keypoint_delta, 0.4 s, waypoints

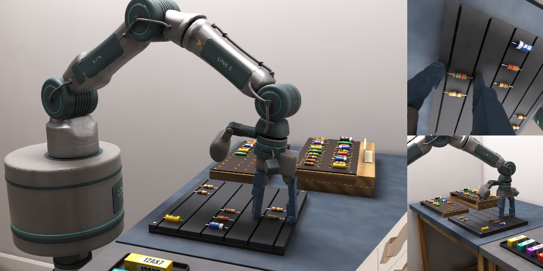R 122 379 877, -12 99 5, -93 -13 36, 60. Camera 394, 0 23 97, 100 1 0

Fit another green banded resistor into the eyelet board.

R501503500490499504506501497
